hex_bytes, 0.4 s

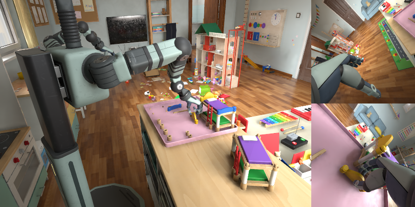R 183 525 987, 0 100 0, 99 0 13, 24, tips 13 21 104, 20 57 105, 5 57 105, -8 34 56. L -323 288 1331, -1 100 -1, -74 -1 -67, 81, tips 13 10 103, 18 -89 104, 3 -89 105, -11 -90 102. Base. Camera 572, -3 42 91, 100 6 0

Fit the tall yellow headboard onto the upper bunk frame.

7FF7FA84E800800800B4E800800800800800800800800800800800800800800800800800800000800800800800800800800800800800800800800800800
